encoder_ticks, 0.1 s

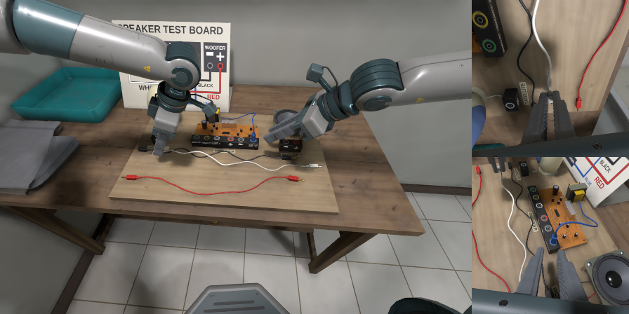R joints 117 54 -120 133 -104 36 29, 536 -124 904, 35 55 -76, 84 -54 0, 24. L joints 113 25 -115 114 -80 94 -7, 524 193 874, 1 43 -90, -100 0 -1, 10. Torso joints 568. Camera 132 -5 1289, 65 -3 -76, -5 -100 0
3374,2661,685,3566,869,2459,2378,24,3328,2330,741,3350,1133,3117,1970,10,568

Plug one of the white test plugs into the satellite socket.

3429,2586,674,3514,1051,2555,2268,24,3325,2420,783,3337,1150,3060,1923,0,568
